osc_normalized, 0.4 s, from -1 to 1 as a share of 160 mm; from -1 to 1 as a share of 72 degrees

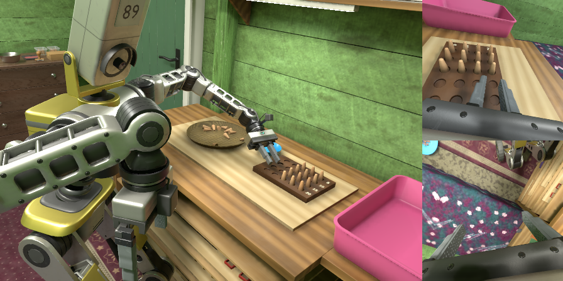R 318 -346 254, 0 0 -100, 0 100 0, 110. L 498 351 73, 58 -68 -45, -76 -65 0, 25. Base. Camera 487 -716 636, -18 88 -43, 97 23 6

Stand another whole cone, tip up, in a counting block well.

[0.000, 0.000, 0.000, 0.000, 0.000, 0.000, -1.00, -0.299, 0.339, 0.045, 0.214, 0.190, -0.005, 0.55, 0.000, 0.000, 0.000]
